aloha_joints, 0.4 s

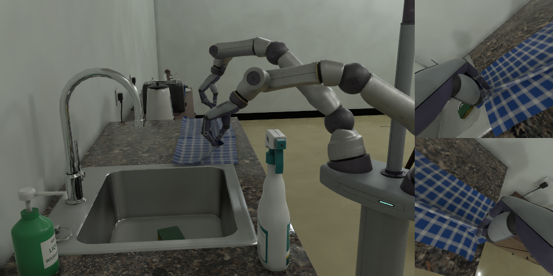R joints 66 23 55 4 64 -31, 208 -785 981, -19 16 -97, 76 -60 -25, 0, tips 17 43 137, 23 57 139, 5 55 138, -12 53 134. L joints -53 66 51 -28 40 26, 537 -318 982, 4 -8 -100, -77 64 -8, 0, tips 18 -48 134, 23 -62 138, 5 -59 137, -12 -55 134. Camera 1336 766 1387, -55 -78 -28, -81 58 -3
[-0.921, 1.146, 0.897, -0.483, 0.692, 0.455, 0.00, 0.018, -0.048, 0.134, 0.023, -0.062, 0.138, 0.005, -0.059, 0.137, -0.012, -0.055, 0.134, 1.143, 0.405, 0.965, 0.064, 1.111, -0.537, 0.00, 0.017, 0.043, 0.137, 0.023, 0.057, 0.139, 0.005, 0.055, 0.138, -0.012, 0.053, 0.134]

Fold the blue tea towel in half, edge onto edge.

[-0.916, 1.171, 0.836, -0.440, 0.760, 0.407, 0.00, 0.021, -0.076, 0.119, 0.021, -0.039, 0.128, 0.005, -0.050, 0.132, -0.012, -0.055, 0.134, 1.154, 0.412, 0.965, 0.068, 1.118, -0.560, 0.00, 0.022, 0.081, 0.118, 0.021, 0.032, 0.126, 0.005, 0.043, 0.131, -0.011, 0.053, 0.134]
